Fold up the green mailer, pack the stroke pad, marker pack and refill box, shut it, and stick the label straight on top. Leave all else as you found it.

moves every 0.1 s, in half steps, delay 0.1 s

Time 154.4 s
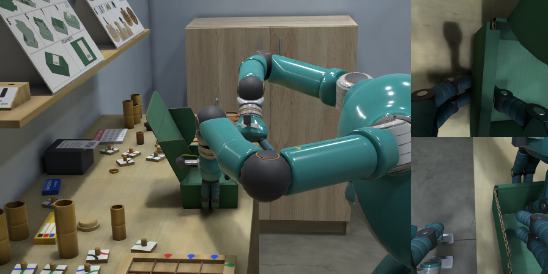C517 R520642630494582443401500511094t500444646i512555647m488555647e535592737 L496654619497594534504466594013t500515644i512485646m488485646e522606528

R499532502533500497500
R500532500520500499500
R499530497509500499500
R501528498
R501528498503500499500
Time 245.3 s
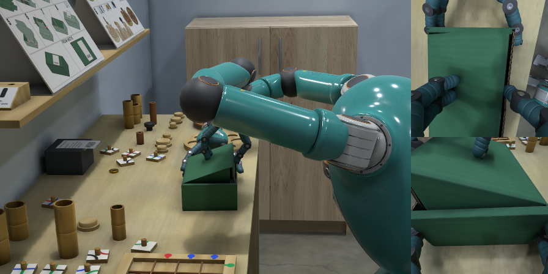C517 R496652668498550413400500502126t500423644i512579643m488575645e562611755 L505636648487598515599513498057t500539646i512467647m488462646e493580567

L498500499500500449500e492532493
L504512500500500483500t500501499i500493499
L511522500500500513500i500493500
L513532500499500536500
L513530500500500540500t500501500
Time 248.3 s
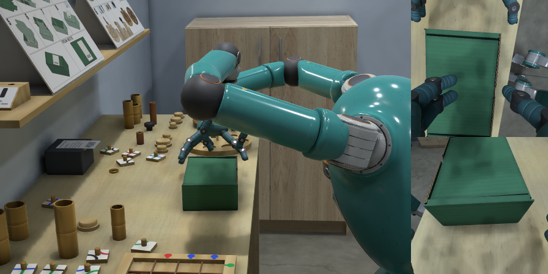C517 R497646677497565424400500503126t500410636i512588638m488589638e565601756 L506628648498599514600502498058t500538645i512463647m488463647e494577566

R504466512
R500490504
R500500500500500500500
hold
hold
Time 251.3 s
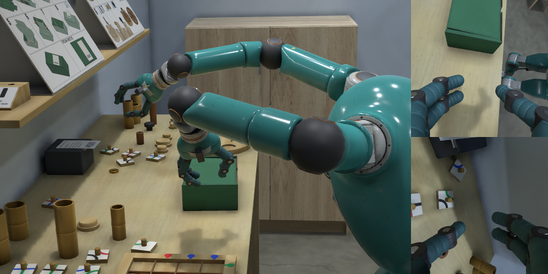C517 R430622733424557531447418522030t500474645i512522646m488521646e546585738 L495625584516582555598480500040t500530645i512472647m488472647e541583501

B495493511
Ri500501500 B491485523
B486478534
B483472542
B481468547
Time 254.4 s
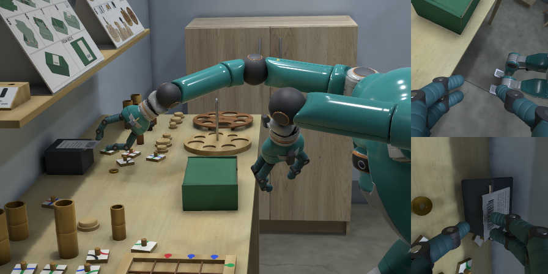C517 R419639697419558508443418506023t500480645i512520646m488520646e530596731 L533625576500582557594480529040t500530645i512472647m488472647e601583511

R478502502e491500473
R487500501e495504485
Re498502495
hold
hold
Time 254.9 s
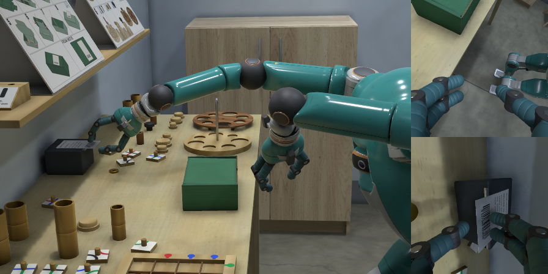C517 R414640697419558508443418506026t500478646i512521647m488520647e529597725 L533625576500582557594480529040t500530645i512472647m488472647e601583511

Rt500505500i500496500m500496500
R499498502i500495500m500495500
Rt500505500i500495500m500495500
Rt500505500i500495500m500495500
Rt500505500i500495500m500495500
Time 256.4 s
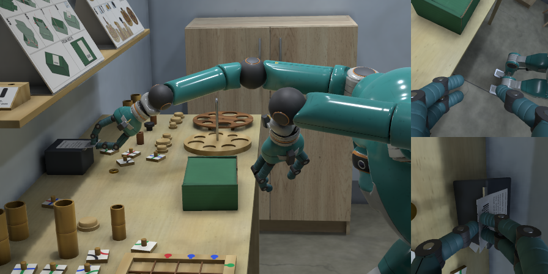C517 R414639698418557508443418506000t500491645i512508647m488508647e529597726 L533625576500582557594480529040t500530645i512472647m488472647e601583511

hold
hold
hold
hold
hold
hold
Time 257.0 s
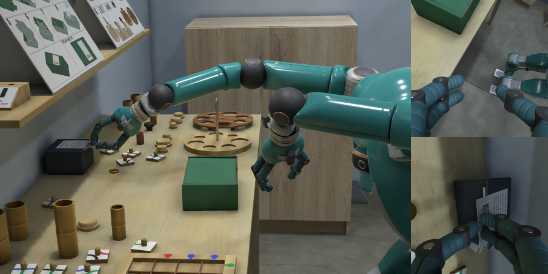C517 R414640698418557508443418506000t500491645i512508646m488508647e529597726 L533625576500582557594480529040t500530645i512472647m488472647e601583511

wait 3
R500498500
R499486502
R497470501
R496454500
R496444500
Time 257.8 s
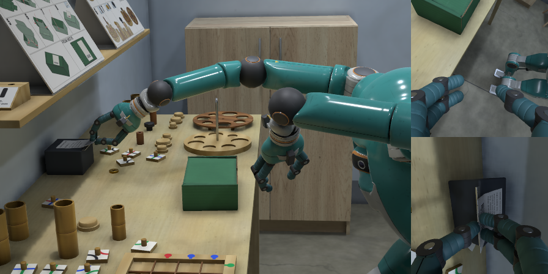C517 R413634698419557508443418506000t500493645i512507646m488507647e529595725 L533625576500582557594480529040t500530645i512472647m488472647e601583511

R496438500
R494436500
R493438497
R498442495
R528466481
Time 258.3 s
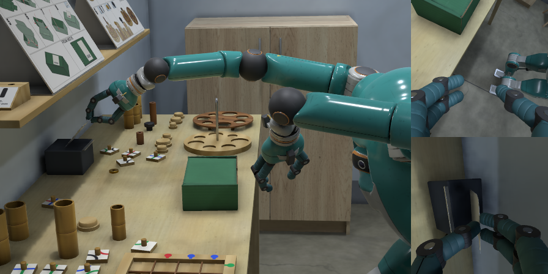C517 R412619698419557508443418506000t500493644i512507646m488507647e529590722 L533625576500582557594480529040t500530645i512472647m488472647e601583511

R560488465502500501500e521464546
R577500458e524464550
R578500456500498500500e520472539
R576502456e518480532
R577500454t500504499i500495498m500495497e515480523
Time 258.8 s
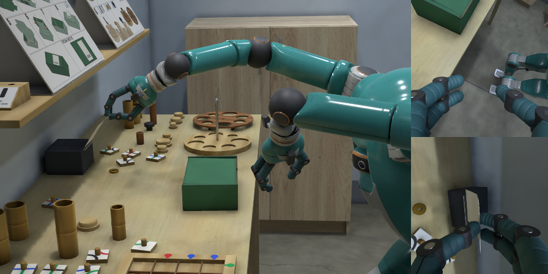C517 R429616688418557507443418505000t500493644i512507646m488507647e534582731 L533625576500582557594480529040t500530645i512472647m488472647e601583511

R575500453498498499500e513480516
R574500455
R576502456501498498500
R577500454
R574500455500498500500
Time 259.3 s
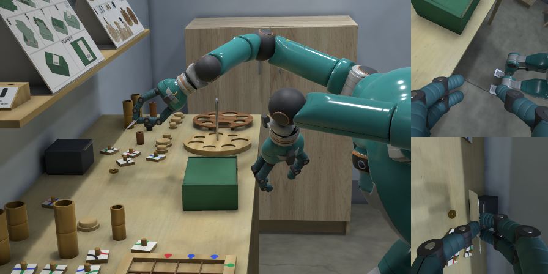C517 R452616674418557506443418504000t500493645i512507646m488506646e537577736 L533625576500582557594480529040t500530645i512472647m488472647e601583511

R574500455e503482491
R574500457501498498500e503478486
R574500455501498498500e500482483
R569500457e498486482
R566504460500498500500e498486478
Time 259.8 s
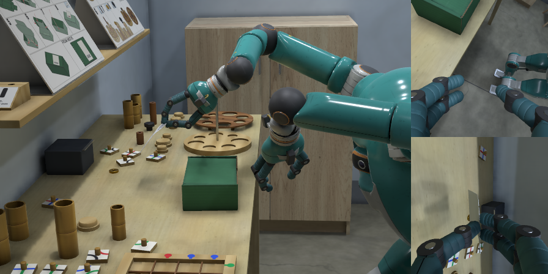C517 R472616662418557504443418503000t500493645i512507646m488506646e538573732 L533625576500582557594480529040t500530645i512472647m488472647e601583511

R560504465
R555506467
R552506470501498498500
R552506470
R552506468
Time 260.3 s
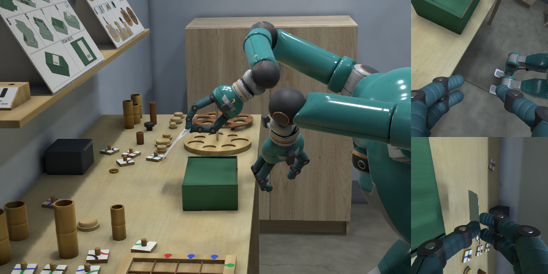C517 R486617654418557503443418502000t500493645i512507646m488506646e537571727 L533625576500582557594480529040t500530645i512472647m488472647e601583511

R553504466e496488460
R552504468500498500500e499486463
R546506472e498490465 L496498505498496499500
R530504483 L473492533491482495500
L449488562485466490500
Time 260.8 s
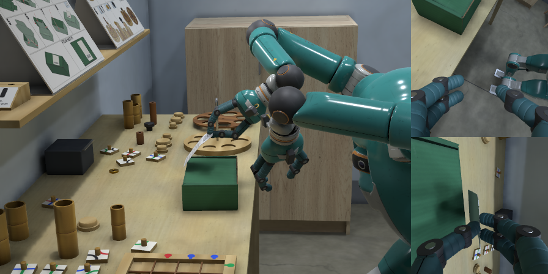C517 R500618645418557502443418501000t500493645i512507646m488506646e535568716 L531625579498584555592480535040t500530645i512472647m488472647e598583511

L437486577481458487500
L435482578481456487500
R500500500 L437482577481454487500
L437484577480454486500e379490566
L435486576480454486500
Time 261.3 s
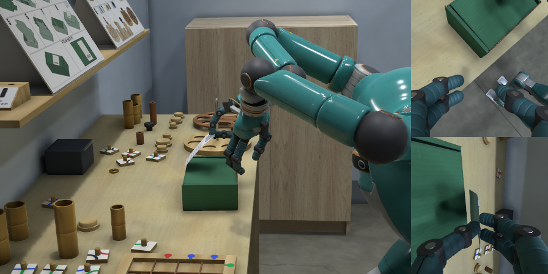C517 R500618645418557503443418501000t500493645i512507646m488506646e535568716 L514621599492593536567479571040t500530645i512472647m488472647e565585522

L437488579481456489500
L437496579481456489500
L437500577481456487500
L437506579481456487500
L437510577480456486500
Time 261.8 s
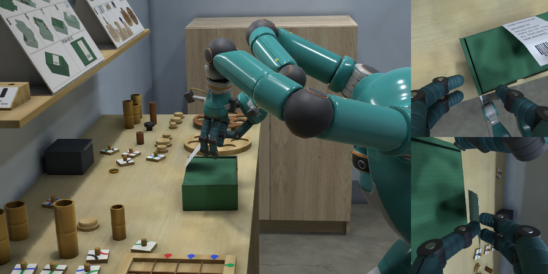C517 R500619646418557503443418501000t500493645i512507646m488506646e535568716 L498620618493598516534487593040t500530645i512472647m488472647e544581544

L440512576480458486500e450486635
L441512572483462489500e466488630
L462508546489476494500
L487504517496490499500
hold
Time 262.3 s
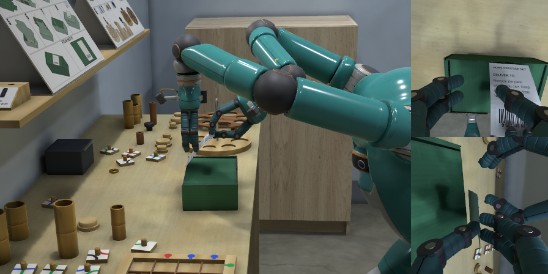C517 R500618646418557503443418501000t500493645i512507646m488506646e535568716 L485622634501600500502500600040t500530645i512472647m488472647e532578578

hold
R503500499500498500500 L497504518
R507502498500496500500 L495508541
R507512498500496500500m500496499 L496508550
R503522499 L498508546
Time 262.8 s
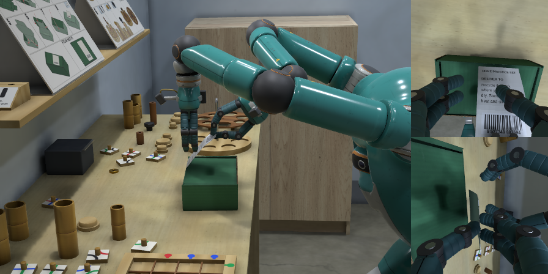C517 R501619645418557501443418500000t500493645i512507646m488506646e535568716 L484623639500600500502500600040t500530645i512472647m488472647e531578581

R507528498 L499512538
R515530499 L501518526
R518532498 L503522514
R518532498 L505526504
R517530500 L504528500
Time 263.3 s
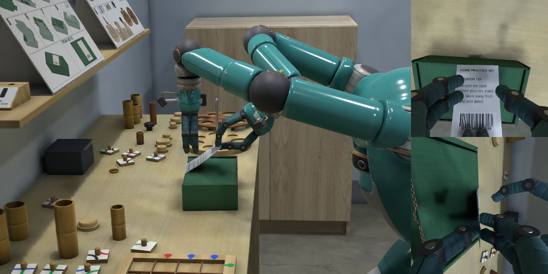C517 R505628645418557501443418500000t500493645i512507646m488507647e533573713 L485629647500600500502500600040t500530645i512472647m488472647e530581588

R519532501e494510487 L504530500
R517530500e495508485 L504534500
R515526499 L507540498
R511518500 L504540500
L504532500
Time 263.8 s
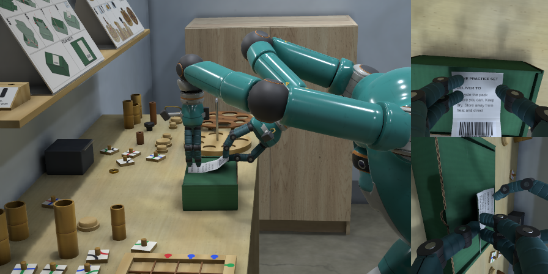C517 R509635645418557501443418500000t500493645i512507646m488507647e531575710 L486637647500600500502500600040t500530645i512472647m488472647e529584586

L511506500499500491500
R500500500 L519488501499500480500
L525490501500500477500
L528502500501500481500
L522518499500500487500
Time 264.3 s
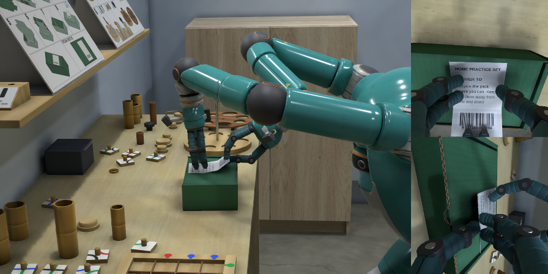C517 R509635645418557501443418500000t500493645i512507646m488507647e531576710 L491638647514599500502500600041t500530645i512472647m488472647e528587587

L511522500500500494500
L504520500500500496500
L502520501i500498502
hold
Li500497503
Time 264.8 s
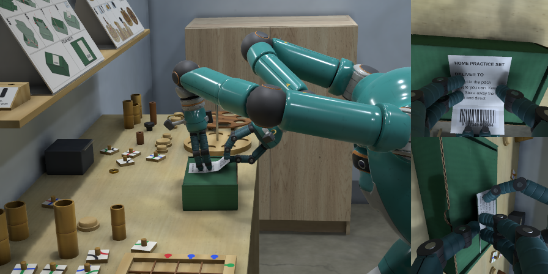C517 R509635645418557501443418500000t500493645i512507646m488507647e531576710 L493639646516599499502501600040t500530645i512473645m488472647e528588588

Rt500503498i500497499m500496498
Rt500501500i500499500m500499500
R498498499t500499500i500501500m500501500 Li500496504
R496496500t500498500i500502500m500503500 Lt500500501
R494494500t500496500i500504500m500504500 Li500495504
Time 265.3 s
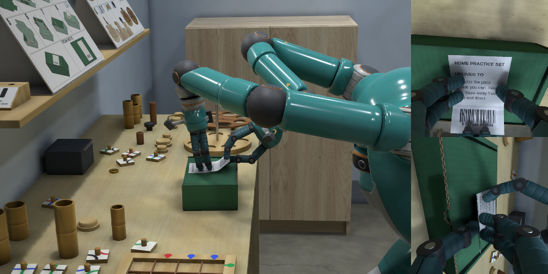C517 R509635645418557501443418500000t500492645i512508646m488508647e531576710 L493639646516599499502501600040t500530645i512473645m488472647e528588588

R494494500t500495500i500505500m500505500
R494494500t500486500i500512500m500512500
R494494500t500477499i500518500m500518500 Li500494504
R494492500t500477498
R494492500t500481498 Lt500500499
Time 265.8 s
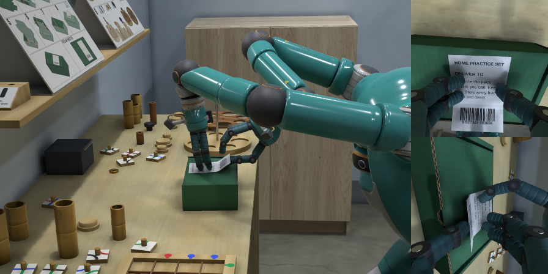C517 R508633645418557501443418500036t500471645i512523646m488524647e532575711 L493639647516599498502501600040t500530646i512473646m488472647e528588588

R494494500 Li500493503
R496496500
R498496499t500499500 Li500492503
R502496501t500502501
R506496500t500505501 Li500492503
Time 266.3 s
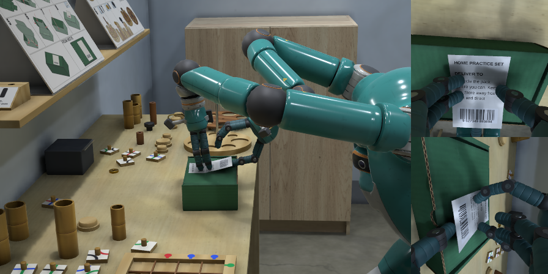C517 R507631645418557501443418500050t500461644i512528646m488528647e532574712 L493639647516599498502501600040t500529645i512473646m488472647e528587588

R511498500t500506501
R513498499t500506501 Li500491503
R511500500t500505501
R511502500t500504500
R513502499
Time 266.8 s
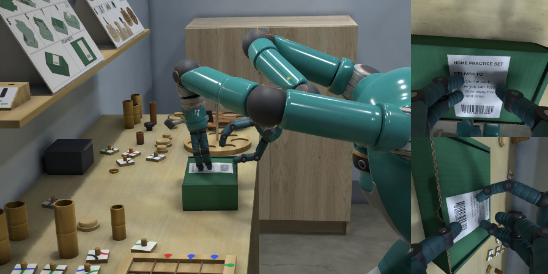C517 R510631645418557501443418500042t500469645i512528646m488528647e532574711 L493639647516599498502501600040t500529645i512472646m488472647e528587588

R513500499 Li500491503
R513500500t500501500e503492493
R511500500e502494494
R506502500e501496496
Li500490503
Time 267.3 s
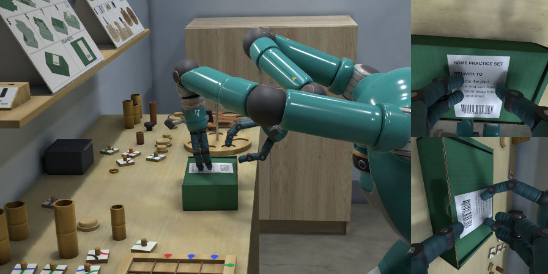C517 R514631645418557501443418500040t500471645i512528646m488528647e532573709 L493639647516599498502501600040t500529645i512472646m488472647e528588588

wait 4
R496502499
Li500490503
hold
R498500499
hold
R498498506 L501518498i500489503
R499490542 L501504498
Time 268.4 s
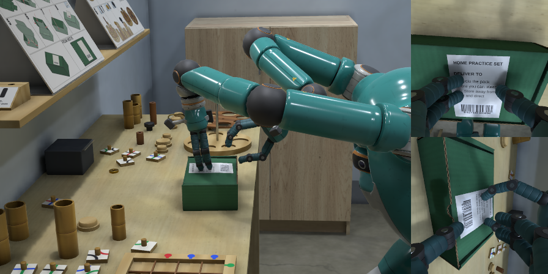C517 R513631645418557501443418500040t500471645i512528646m488528647e532573709 L493639647516599498502501600040t500529645i512472646m488472647e528588588

R499480583501498496500 L501490498
R491476603506492483500e544482645 L501488498
R485478597510488472500e561484646 Li500501500
R491486559508490479500 Li500508498
Li500509498
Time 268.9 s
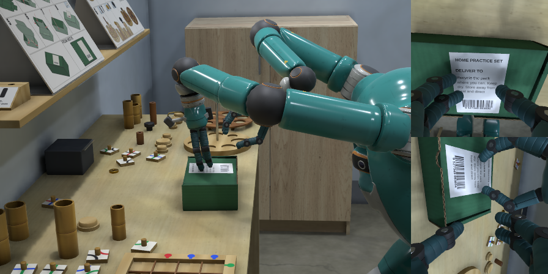C517 R512626665425566499434425493040t500471645i512528646m488528647e541570736 L493637647517599499502500600045t500529645i512462649m488472647e528587588

Li500507498
hold
R497498507501500496500t500495500i500505500m500504500 L504500501t500497500i500506499m500505500
R488492545510492478500t500487500i500513500m500513500 L525500501500500511500t500496501i500506500
R476486583519482460500t500480500i500520500m500520500 L551500500501500520500m500505500
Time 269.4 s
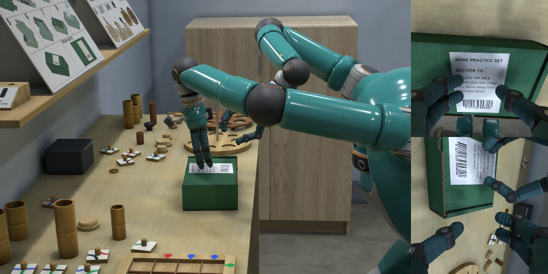C517 R511626667428569499431428491041t500470645i512529646m488529647e543570741 L493637647517599499502500600040t500529645i512472647m488472647e528587588

R471482602520476452500 L562502500500500523500t500496500i500504500m500504500
R474484593519476454500i500510500 L555508501501500522500t500497499i500503499m500503499
R484490556511484470500 L534518500t500492497i500507498m500507498
Rm500501500 L511522498501500503500t500498499i500502499m500502499
R499500502503500499500 L494504500t500495499i500504499m500503499
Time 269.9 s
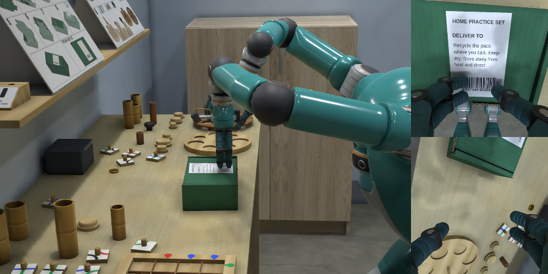C517 R506622689457590500414460468079t500451645i512547647m488548647e556572759 L506639647500600500502500600027t500523645i512479646m488479646e530584576

L484482503t500502501i500497501m500498501
L470484502e501488515
R500502500 L461498501t500503501i500497501
L472516500i500499501
L489520500t500501501
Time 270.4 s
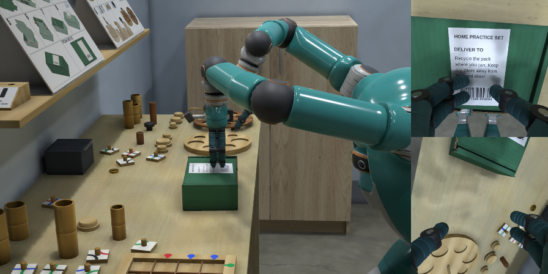C517 R506622689458591501414460468080t500451645i512548647m488548647e556572759 L500638647500600500502500600025t500522645i512479646m488479646e530583578

L489500500
L477484500
L460484500
L452496502
L467514503
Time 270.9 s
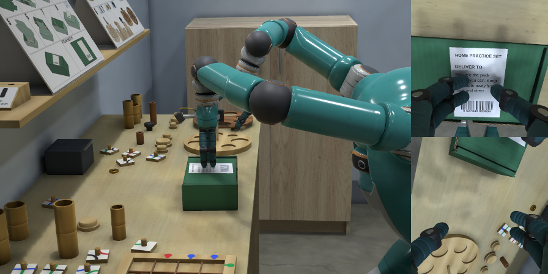C517 R506622689458591501414460468080t500451645i512548647m488548647e556572759 L494637647500600500502500600027t500523646i512478647m488479646e530584581

L487526500
L498520499
hold
hold
hold
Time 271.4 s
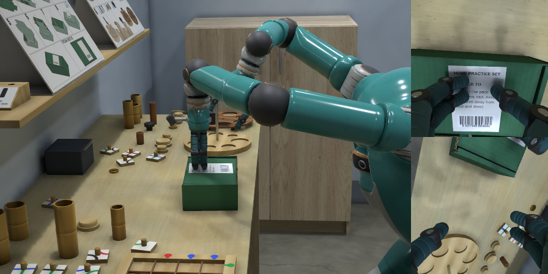C517 R506622689458591501414460468080t500451645i512548647m488548647e556572759 L489639647499600500502500600027t500523646i512479646m488479646e529586583

hold
L499484497t500509500i500490501m500491500
L499456491t500520499i500479500m500482500
L502432473t500526499i500473499m500475500
L506430449t500520500i500480500m500479500
L505432434t500510500i500489500
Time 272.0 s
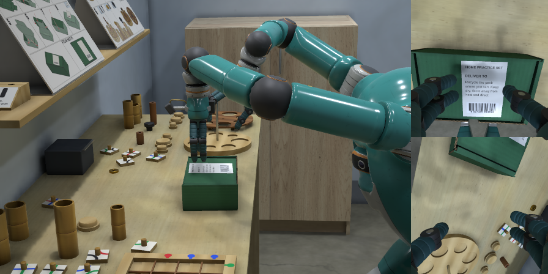C517 R506622689458591501414460468080t500451645i512548647m488548647e556572759 L489629643500600500502500600066t500543645i512458647m488461647e530582582

L506434427
L506436426
L506442432
L503464456
L501488485
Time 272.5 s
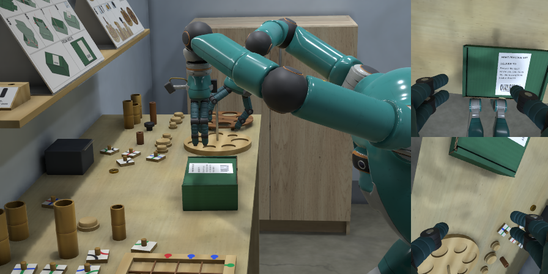C517 R506622689458591501414460468080t500451645i512548647m488548647e556572759 L491612624500600501502499600079t500549645i512452647m488452647e535574568

hold
hold
hold
hold
hold
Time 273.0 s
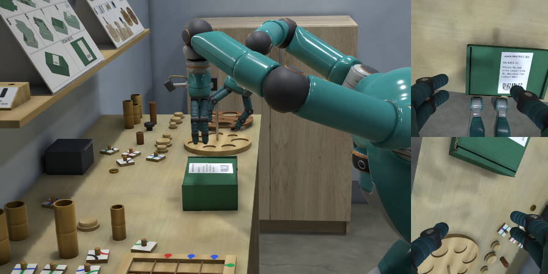C517 R506622689458591501414460468080t500451645i512548647m488548647e556572759 L491612624500600500502500600079t500549645i512452647m488452647e536574567

hold
hold
hold
hold
hold
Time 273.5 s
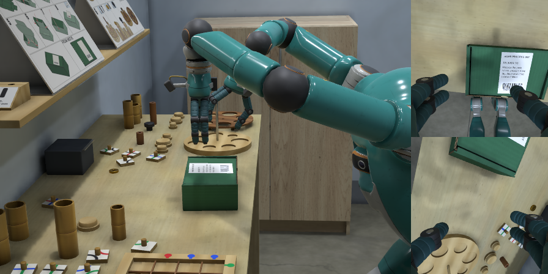C517 R506622689458591501414460468080t500451645i512548647m488548647e556572759 L491612624500600500502500600079t500549645i512452647m488452647e536574567

done
